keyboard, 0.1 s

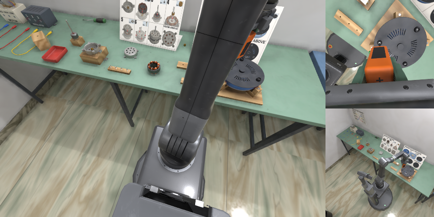R 332 352 526, 1 100 0, 87 -1 50, 42. Base. Camera 1432, 0 86 52, 100 0 0

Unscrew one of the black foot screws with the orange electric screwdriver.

> x10
